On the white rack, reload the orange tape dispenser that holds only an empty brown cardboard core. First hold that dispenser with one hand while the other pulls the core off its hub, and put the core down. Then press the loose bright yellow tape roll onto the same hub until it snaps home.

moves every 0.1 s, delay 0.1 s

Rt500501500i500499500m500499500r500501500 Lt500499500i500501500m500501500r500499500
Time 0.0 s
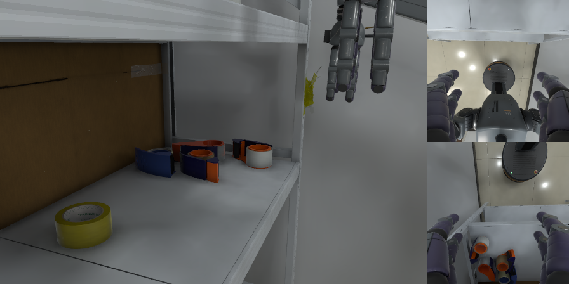C515 R585533489500600500462500408151t522413676i522587676m478587676r478413676e683505472 L558515394500600500538500592151t522588676i522412676m478412676r478588676e593493303

R501501500501498501500t500509500i500491500m500491500r500509500 L500502500501499500500t500491500i500509500m500509500r500491500
R502502499502495501500t500512500i500488500m500488500r500512500 L500505500501497499500t500488500i500512500m500512500r500488500e495503494
R504504498504491503500t500510500i500489500m500489500r500511500 L500511498502493498500t500489500i500511500m500511500r500489500e489506489
R505507497506487504500t500507499i500490499m500490499r500510499 L499519498504489498500t500493500i500511500m500511500r500489500e486509482
R507510497507484505500t500505500i500490500m500491500r500509500 L498525498505488498500t500495500i500511500m500511500r500489500e482513477
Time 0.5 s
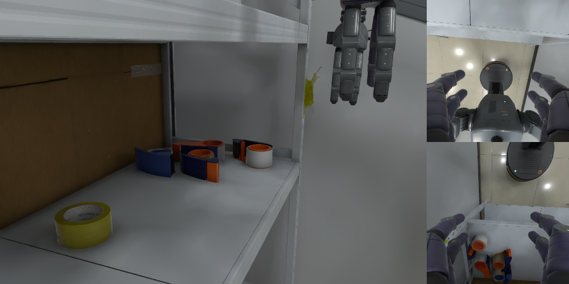C515 R586535489496600506474504404126t522426676i522572676m478572676r478428676e688507473 L558520394502600504529496596127t522573676i522427676m478427676r478573676e589495298

R508512497508484505500t500505500i500496500m500496500r500504500 L498531497505487498500t500495500i500511500m500511500r500489500e478516475
R510514498509484504500i500499500 L498537498504487499500t500494500i500511500m500511500r500489500e474521474
R511516498510484504500t500510502i500478501m500478501r500522501 L498542498504488500500t500493500i500511500m500511500r500489500e471526475
R512516498510484504500t500501500i500498500m500498500r500502500 L497546499505488500500t500492500i500510500m500510500r500490500e474527475
R513516499510485503500t500506500i500491500m500491500r500509500 L496549499505488500500t500491500i500504500m500504500r500495500e477527477
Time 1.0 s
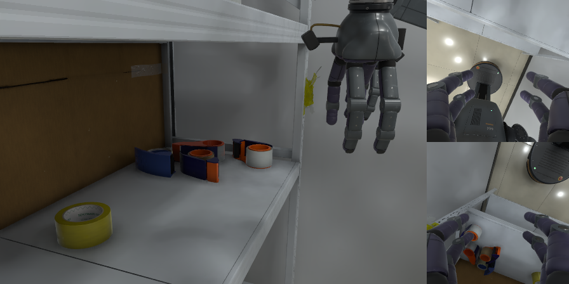C515 R591543488483597520503521402101t522436677i522556677m478557677r478443677e701517478 L556541393501599513505487599099t522563676i522445676m478445676r478555676e575507285

R514515500510486502500t500499499i500509499m500509499r500491499 L496550499505488501500t500491500i500503500m500503500r500497500e484522479
R514514502510486502500i500507499 L495551500505489502500t500502500e492517480
R513512503511486502500 L495550501504489502500t500490499i500523497m500523497r500478497e496513483
R513511504511486502500 L495549501504489502500t500498500i500501500m500501500r500499500e496511486
R513508505512487501500 L494547501504489503500t500496500e491516488
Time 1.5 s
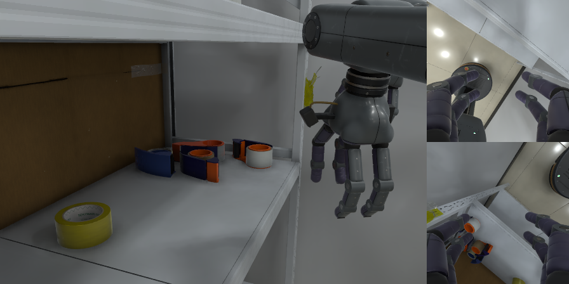C515 R597549489473591532525538411111t522435676i522565676m478565676r478435676e710529483 L554566394495598520486480597076t522553676i522458675m478458675r478543675e570515277

R512506506512487501500 L493544502505490504500e489518490
R510503507512487500500e509528507 L492541503505490504500
R509500509512488500500e515519499 L492537504505490504500
R509498510512488500500e516515495 L493534504504491505500
R507496511513488499500e514514496 L492530504504491506500
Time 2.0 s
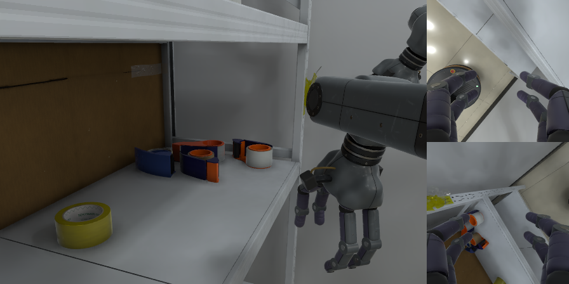C515 R603551494462582543545557431111t522435676i522565676m478565676r478435676e717546488 L549589396484595527469470590085t522553676i522448676m478448676r478552676e567521272

R501495514513489499500 L492526505505491506500
R495495515513489499500 L492523506505491506500e497501503
R488495516513489499500 L492520507505491506500e493505505
R483495517513489499500 L492516507505492507500e494503506
R478495518513488498500 L492514507506492507500e498496508
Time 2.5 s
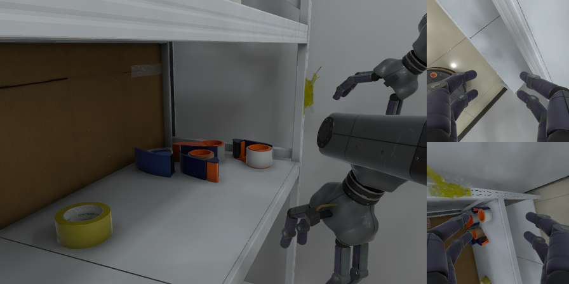C515 R599548503452570553560570461111t522435676i522565676m478565676r478435676e722553487 L544602399468589531458457580085t522553676i522448676m478448676r478552676e564522275

R473496518513488498500 L493511508506492507500
R467498518513489498500 L494508508506493508500
R462500517513490497500 L495506507506494508500
R463501514511491498500 L496504506505494507500
R469502511509492498500 L497503504504496505500
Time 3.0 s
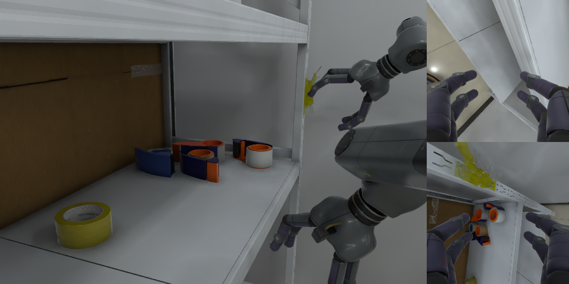C515 R581547513444560557569572491111t522435676i522565676m478565676r478435676e710556495 L540607404452580536455442568085t522553676i522448676m478448676r478552676e565517281

R475500509508494499500e492487500 L499501503503497505500
R476500507507494499500e501472492 L499501503503497505500e500497507
R472501506508493498500e500461487 L499502503504496505500e496501508
R464504507509492497500e495453483 L499502504505495506500e495501509
R458506508510490497500e487452483 L499502505506495507500
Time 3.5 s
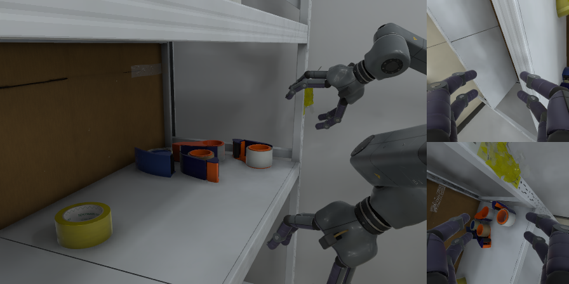C515 R568547517441555559572569508111t522435676i522565676m478565676r478435676e708545493 L539607406443573538456434561085t522553676i522448676m478448676r478552676e565516284

R456507507511489496500e478463489 L500503505507496508500
R455508506511489496500 L501503505507496509500
R452512504511489495500 L502504504507495509500
R449514503512488494500 L502505504508495509500
R448516501512487494500 L503507504509496510500
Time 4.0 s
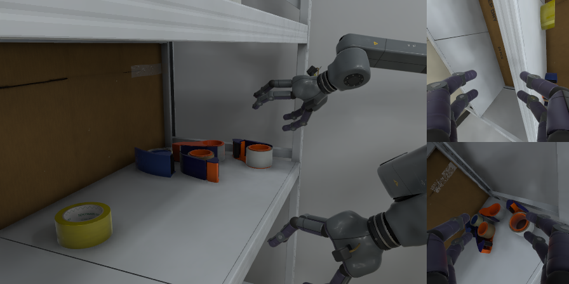C515 R542552521435550557575556536111t522435676i522565676m478565676r478435676e693524487 L539608408430558541462421548085t522553676i522448676m478448676r478552676e565513293

R448517499512487494500 L504508503509497510500
R450518498511487493500 L506508503510497510500e496499536
R452519497511487492500 L506509502510497510500e500497543
R456519496511487492500e460504501 L505509502510497511500e499501545
R461518495510487492500e465513506 L505508501511497511500e496509543
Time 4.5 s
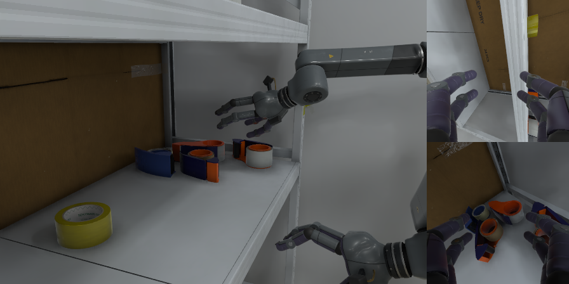C515 R513563521430549551569531565111t522435676i522565676m478565676r478435676e664517485 L541612410417533545478407528085t522553676i522448676m478448676r478552676e563513316

R466516495510487491500e470512504 L505508501511498510500e494514541
R471513494510487490500e473513505 L505507500512498510500e495515541
R476510494509487490500e478517507 L505505499512499510500e502513546
R482509496508488490500e483515506 L504505500512499510500e509509547
R489506498506490492500e488509502 L503503501509500508500e511507540
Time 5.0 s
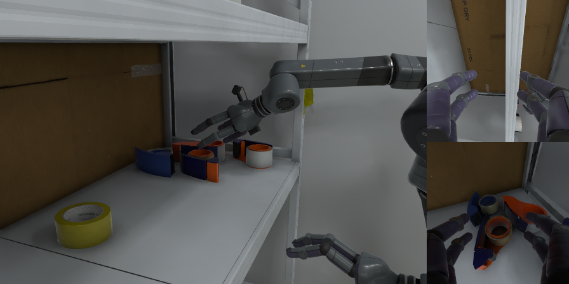C515 R498571518429555544555505583111t522435676i522565676m478565676r478435676e650525488 L543615411412507548495400506085t522553676i522448676m478448676r478552676e564519339

R493503498504493495500 L502502500506500506500e509505527
R496500497
hold
hold
R501500501
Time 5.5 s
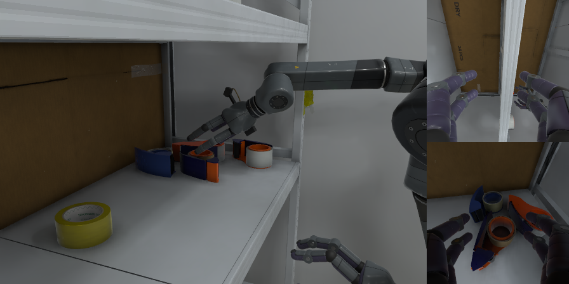C515 R496572517429557541550500586111t522435676i522565676m478565676r478435676e648526488 L544615410412500548500400500085t522553676i522448676m478448676r478552676e566520346

hold
hold
R498502500500500499500
R495506501
R490515504
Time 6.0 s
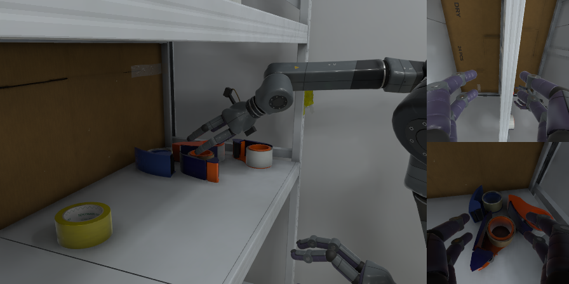C515 R495573518429558541550500586111t522435676i522565676m478565676r478435676e648526488 L544615411412500548500400500085t522553676i522448676m478448676r478552676e566520346

R488522505499500499500
R489527504
R492527503
R497525502500499500500 L501500500
R499520500
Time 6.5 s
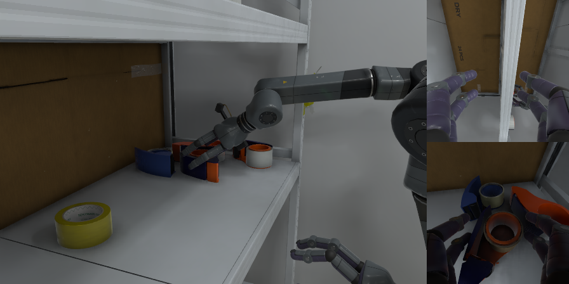C515 R490587520430559540550500587111t522435676i522565676m478565676r478435676e641530488 L544615411412500548500400500085t522553676i522448676m478448676r478552676e566520346

R500513500500500500500
R501509500
hold
R500506501
hold
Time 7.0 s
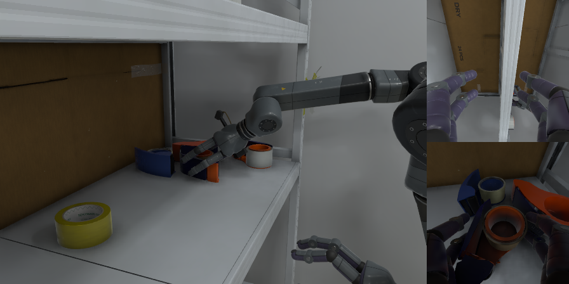C515 R490590519430560540550501587111t522435676i522565676m478565676r478433676e640531488 L544615410412500548500400500085t522553676i522448676m478448676r478552676e566521346

hold
Rt500508500i500496500m500496500
Rt500509500i500495500
Rt500506500i500495500m500496500
Rt500500499i500499500m500495500
Rt500498500r500501500
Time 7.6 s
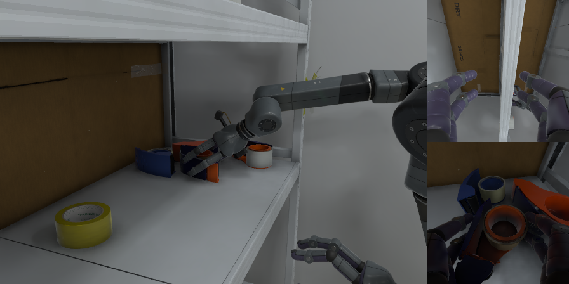C515 R490590519430560539550501586101t522442676i522562676m478562676r478433675e640531488 L544615411412500548500400500085t522553676i522448676m478448676r478552676e566521346

Rt500499500m500501500r500501500
Rt500501500m500501500
Rt500502500
Rt500502500
R501504502
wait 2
R500504502t500498500i500496500m500497500r500505501
Rt500502500i500490500m500491500r500511501
hold
Rm500492500r500509501
Rt500502500i500491500m500492500r500508501
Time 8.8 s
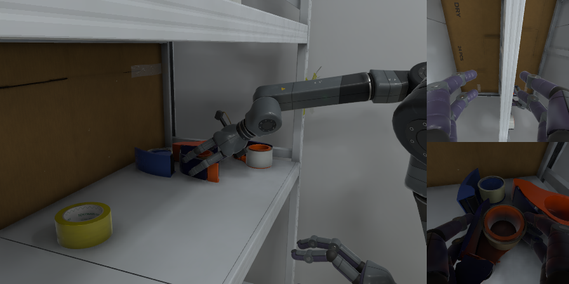C515 R490590519430560540550501586095t522445676i522559676m478558676r478439675e640531488 L544615410412500548500400500085t522553676i522448676m478448676r478552676e566520346

Rt500503500i500489500m500490500r500509501
Rt500503500i500488500m500489500r500510501 L500500501
R500502502t500504500i500487500m500488500r500510501 L501500505e505498506
R500500502t500505500i500485500m500486500r500510501 L504500511e511497514
R502496501t500506500i500484500m500485500r500511501 L508501520e515498520
R507491499t500507500i500483499m500484499r500513501 L510501526e511503520
R516490492t500508500i500483499m500484499r500514501e518493503 L508501522e505505513
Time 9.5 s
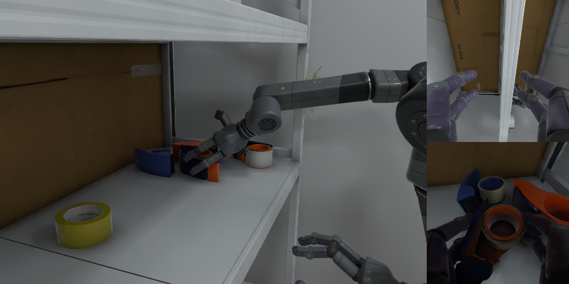C515 R490589520431560540550501587093t522445676i522557676m478557676r478441676e640530488 L546615415412500548500400500085t522553676i522448676m478448676r478552676e570520351

R525490483e526491504 L506500514e502504508
R532494472t500509499
R534496463500499500500 L501499501
R529499457
R522499453500499499500 L500500500
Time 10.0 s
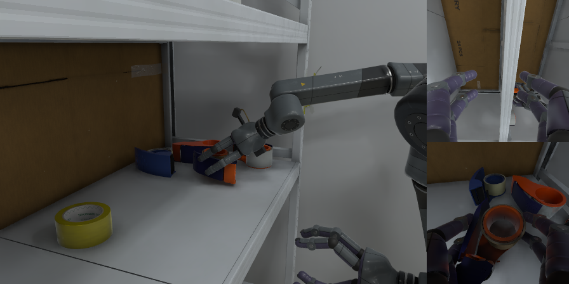C515 R504586508429559540549500587092t522445676i522557676m478556676r478441676e654525489 L549615422412500548500400500085t522553676i522448676m478448676r478552676e572521355

R517500452500498499500e508490494
R515500452e505497499
R515500453500499499500e502501501
R514499453500498500500e501497497
R514500453e499493494
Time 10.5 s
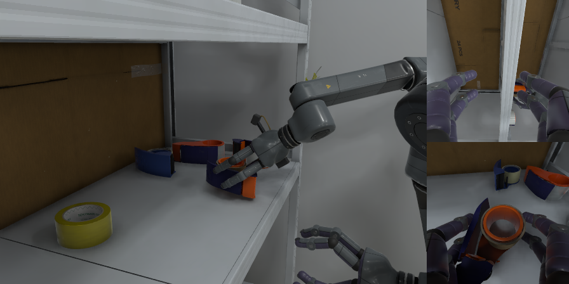C515 R514586480429559538547500588092t522446676i522557676m478556676r478441676e659520487 L549616422412500548500400500085t522553676i522448676m478448676r478552676e572521355

R514499453500498499500e496498498
R514500455e495499499
R513501460499499500500e494496495
R510504469e493499498
R506506479500499500500e493506503
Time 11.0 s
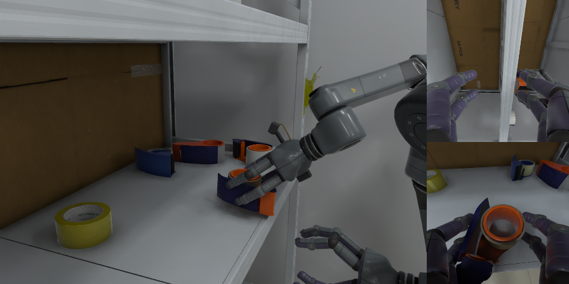C515 R521586459428559536545500590092t522446676i522557676m478556676r478441676e657519485 L549616422412500548500400500085t522553676i522448676m478448676r478552676e572521355

R503509490e494507504
R501510497
R500507499
R501507499
hold
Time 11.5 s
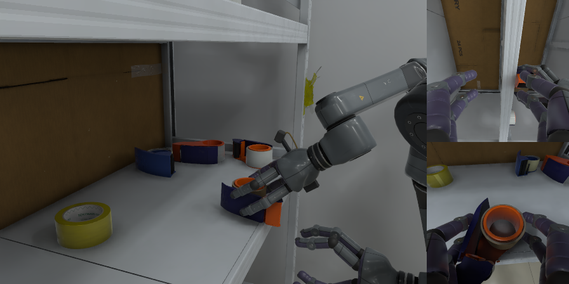C515 R522589453427559535544501590092t522446676i522557676m478556676r478441676e655521487 L549615422412500548500400500085t522553676i522448676m478448676r478552676e572521355

hold
hold
hold
R500503500t500504500i500492500m500492500r500507500
R500501500t500499500i500500501m500499500r500500501
R500500500t500498500i500501500m500502500r500499500
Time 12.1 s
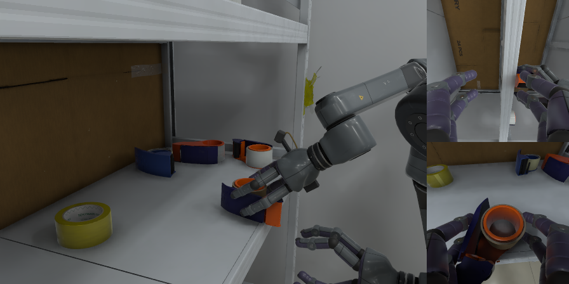C515 R522589453427559535544501590093t522445676i522558676m478557676r478441676e655521487 L549616422412500548500400500085t522553676i522448676m478448676r478552676e572521355

R500498500t500497500i500502500m500503500r500497500
R500495500t500497500i500503500m500504500r500497500
R500490500t500491500i500508500m500507500r500492500
R500482499i500506500
R500476500r500498499
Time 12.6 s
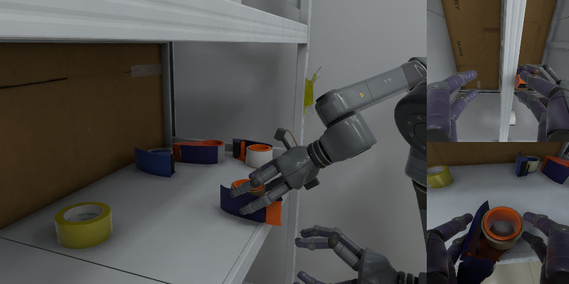C515 R522587453427559535544500590103t522440676i522562677m478562676r478436676e655520486 L549616422412500548500400500085t522553676i522448676m478448676r478552676e572521355

R500473500
R500474500r500502500e506499501
R500481500
R500488500
R500494500
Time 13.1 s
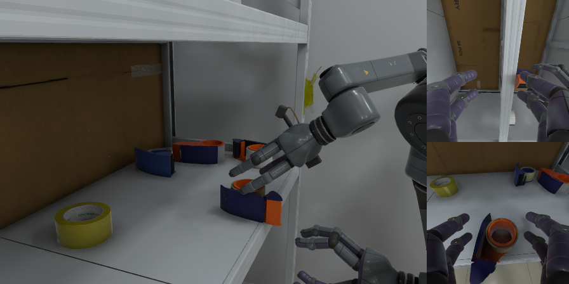C515 R522574453427559535544500590112t522435676i522566676m478565676r478434676e659518486 L549615422412500548500400500085t522553676i522448676m478448676r478552676e572521355

hold
hold
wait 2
R501500501
R502500502500499499500
R503500503500499498500e505499500
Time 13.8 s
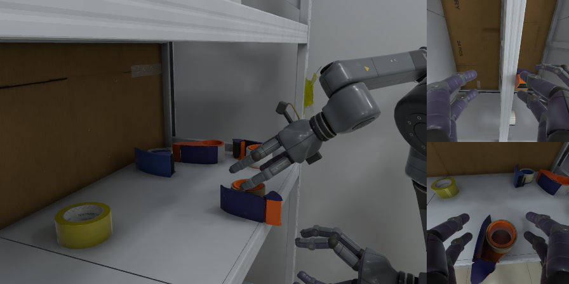C515 R523573453427559535543499590112t522435676i522566676m478565676r478435676e659519486 L549616422412500548500400500085t522553676i522448676m478448676r478552676e572521355

R505500505501499498500e507497498
R507500506501499498500e509497499
R508500507501499497500e511498500
R509500508501498497500e513498500
R511500510501497497500e516498500
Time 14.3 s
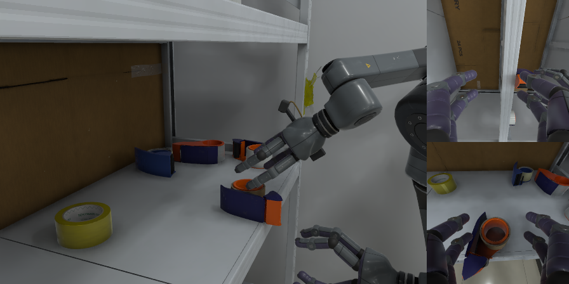C515 R527573456429562534541496591112t522435676i522566676m478565676r478435676e665517485 L549616422412500548500400500085t522553676i522448676m478448676r478552676e572521355

R512500510501497497500e517498500
R513499510500497496500e518499500
R514499510500497496500e519500500
R515499510500497497500e521500500
R516499509499496497500e522501499
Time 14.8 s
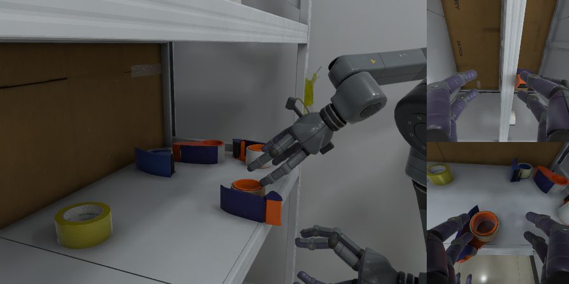C515 R534573462431566530535493594112t522435676i522566676m478565676r478435676e675517486 L549616422412500548500400500085t522553676i522448676m478448676r478552676e572521355

R515498508499495497500e523502499
R515498508498495497500e523503500
R515497506498495498500e523504500
R515496505497494499500e524506500
R515496504497494500500e524508500
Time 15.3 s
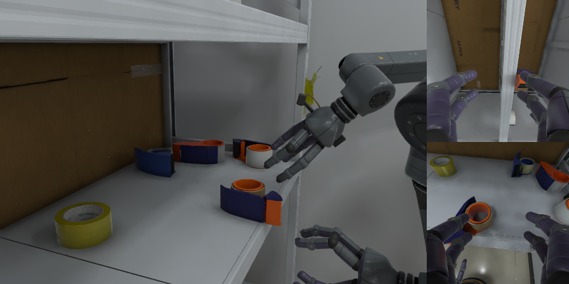C515 R542572465431569522526495596112t522435676i522566676m478565676r478435676e686519485 L549616422412500548500400500085t522553676i522448676m478448676r478552676e572521355

R514495502497493500500e523509500
R513494500496493501500e523510500
R512493499496493502500e522511501
R511493498496493503500e521512501
R510492497496492504500e520513501
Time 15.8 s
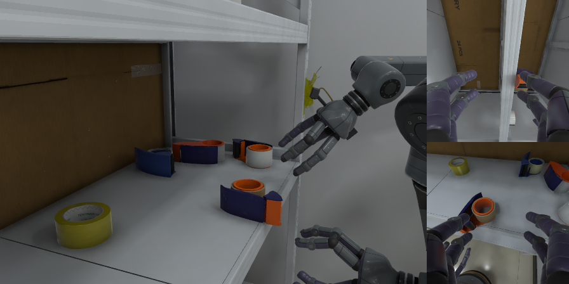C515 R549569465427568508513502599112t522435676i522566676m478565676r478435676e699524486 L549615422412500548500400500085t522553676i522448676m478448676r478552676e572521355

R509491496496492504500e518514501
R507490495496492505500e516514501
R507490493496493506500e515515502
R506489493496493506500e514515502
R505488494496493506500e512515502
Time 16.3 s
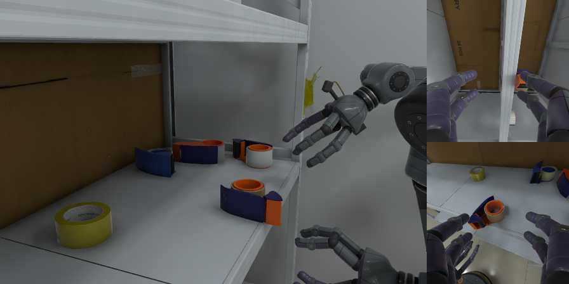C515 R553563461421560492498510599112t522434676i522566676m478565676r478435676e709532486 L549615422412500548500400500085t522553676i522448676m478448676r478552676e572521355

R504489494496494506500e510516503
R504489493497494507500e509515503
R504489493497494507500e508514502
R503489494497495507500e507514502
R502490494498495506500e505513503
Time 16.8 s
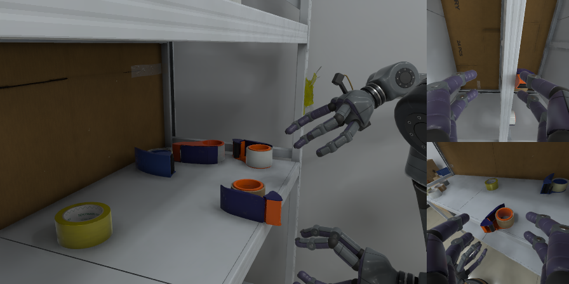C515 R555556457415548478484515597112t522434676i522566676m478565676r478435676e715542487 L549616422412500548500400500085t522553676i522448676m478448676r478552676e572521355

R502491494498496505500e504510502
R502492495498497505500e503509501
R501492496498497505500e503509502
R501493497499497504500e501508502
R501495497499498503500e501507502
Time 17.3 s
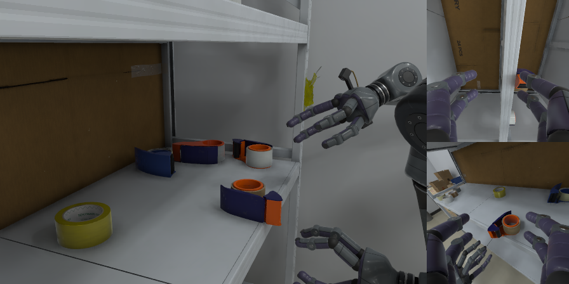C515 R556551455413540471476516596112t522435676i522566676m478565676r478435676e717546488 L549616422412500548500400500085t522553676i522448676m478448676r478552676e572521355

R501496497499498502500e501505501
R500497498500499502500
R500498499
hold
hold
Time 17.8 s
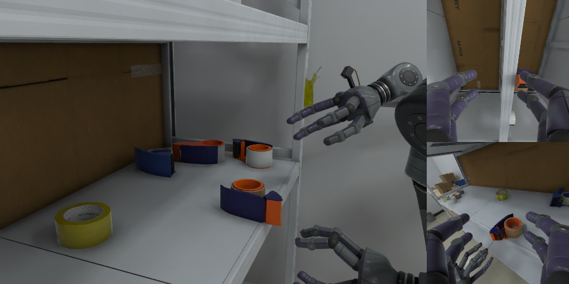C515 R556550454412537470474516595112t522435676i522566676m478565676r478435676e717548489 L549616422412500548500400500085t522553676i522448676m478448676r478552676e572521355

hold
R499506501501498502500
R497514503502495503500
R495527506503492506500e497522508
R493536509505490508500e498522507
R490537509506488508500e491526511
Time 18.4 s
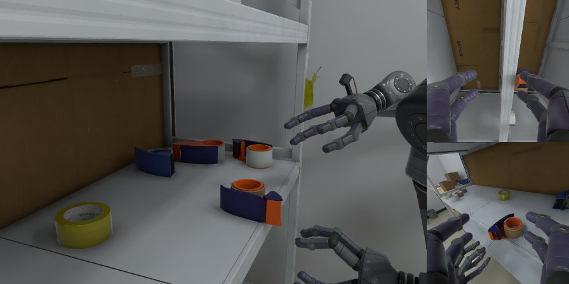C515 R555558455413533463464510593112t522434676i522566676m478565676r478435676e716557492 L549616422412500548500400500085t522553676i522448676m478448676r478552676e572521355

R487532507507487506500
R484523505507486502500 L499499500
R481512503507486498500 L499496500
R479505502507486495500 L498488501
R478502502507487494500 L496479502
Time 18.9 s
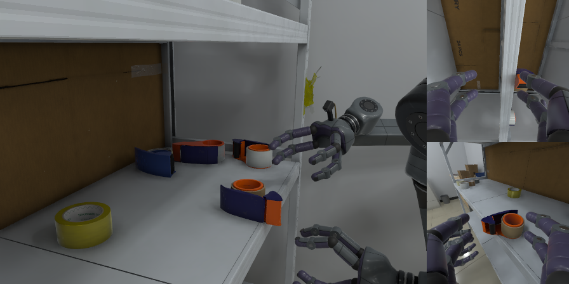C515 R547571458423534445441497581112t522434676i522566676m478565676r478435676e698572502 L548614422412500548500400500085t522553676i522448676m478448676r478552676e572520353

R477502502507486494500 L493469504
R476502502507485493500e434526507 L491462505e507475469
R475502501508485493500 L488463506501500500500e507477470
R476501500508485494500 L485469508e504484475
R475502500508485494500 L482480509e501492483
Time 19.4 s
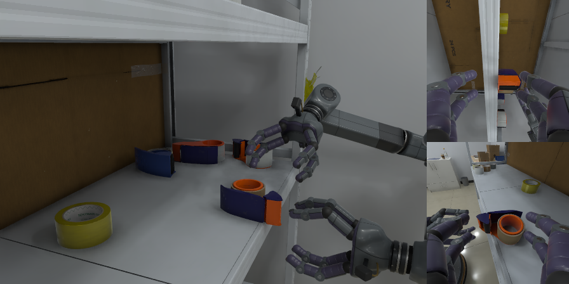C515 R535572459446550432421496561112t522434676i522566676m478565676r478435676e664584505 L544597425412500548500400500085t522553676i522448676m478448676r478552676e574509338

R475503500508485494500 L480491510e499498492
R477503500508486494500 L481498510e497501498
R479502500507488494500 L483500509e497502500
R485500499505491496500 L488500506
R491500499503495498500 L493500504
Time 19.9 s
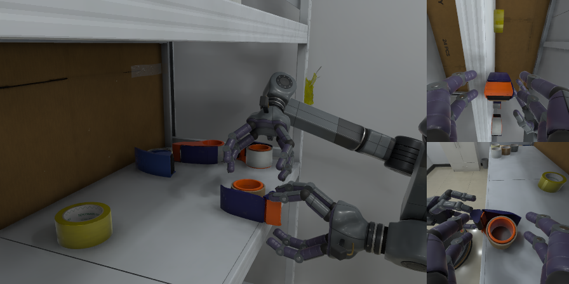C515 R523574459471563428407500537112t522434676i522566676m478565676r478435676e635580498 L534593431412500548500400500085t522553676i522448676m478448676r478552676e573509337

R497500500502498499500 L497499502
R499500501501499500500
hold
hold
hold
